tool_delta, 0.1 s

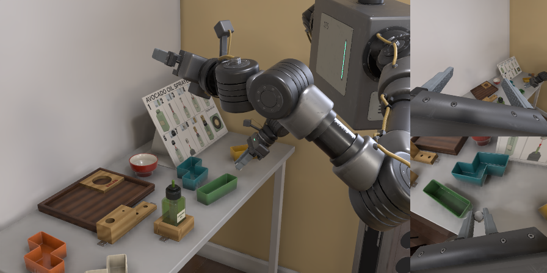R 127 826 1625, -66 75 -3, -4 0 100, 21. L -40 272 973, -47 7 88, 82 41 40, 110. Camera 1646, 0 40 91, 100 -1 0

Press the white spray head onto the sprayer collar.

R558485502506500493480 L499499501500500500500
